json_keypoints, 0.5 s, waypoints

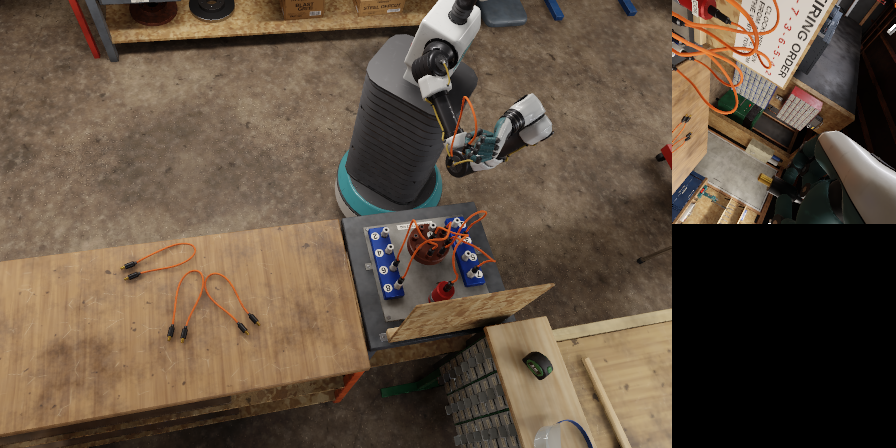R 277 -510 1282, -81 -56 -15, 57 -82 0, 2, tips 17 36 105, 18 60 108, 7 45 62, -10 43 55, -22 42 51. Base. Camera 320 -1450 2387, -17 43 -89, 84 53 10
{"arm": {"points": [374.1, -442.1, 1299.8, 270.3, -500.6, 1281.6, 282.9, -518.8, 1281.6], "thumb": [16.6, 35.6, 105.4], "index": [18.4, 60.2, 107.7], "middle": [6.7, 45.3, 62.4], "ring": [-10.2, 42.9, 55.5], "little": [-22.1, 42.0, 50.6]}, "base": [0.0, 0.0, 0.000]}

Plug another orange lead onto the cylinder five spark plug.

{"arm": {"points": [373.2, -443.6, 1299.5, 270.0, -502.9, 1281.2, 281.4, -519.3, 1281.2], "thumb": [19.8, 61.5, 88.2], "index": [26.3, 28.0, 77.1], "middle": [6.7, 45.4, 62.4], "ring": [-10.6, 42.3, 55.7], "little": [-21.6, 42.0, 50.6]}, "base": [1.6, 4.3, 0.003]}
